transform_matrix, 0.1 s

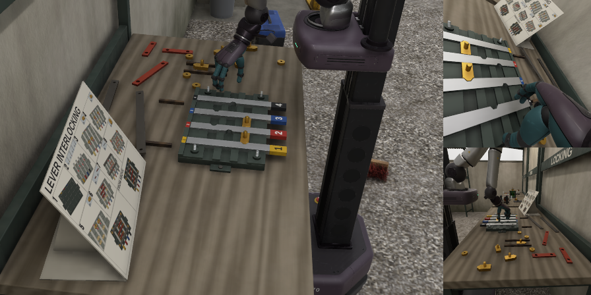R 363 6 87, -1 0 -100, 75 66 0, 68, tips 15 5 124, 24 88 125, 6 88 125, -10 40 66, -21 39 59. Base. Camera 411 1509 951, -2 -80 -60, -100 -2 5
matrix: -0.659 0.752 -0.010 0.363 0.752 0.659 0.004 0.006 0.009 -0.005 -1.000 0.087; gripper: 0.068; thumb: 0.015 0.005 0.124; index: 0.024 0.088 0.125; middle: 0.006 0.088 0.125; ring: -0.010 0.040 0.066; little: -0.021 0.039 0.059
base: 0.000 0.000 0.000

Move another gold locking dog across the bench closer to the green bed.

matrix: -0.186 0.983 0.002 0.377 0.983 0.186 -0.002 -0.027 -0.002 0.001 -1.000 0.088; thumb: 0.015 0.005 0.125; index: 0.024 0.089 0.125; ring: -0.010 0.040 0.065
base: 0.000 0.000 0.001
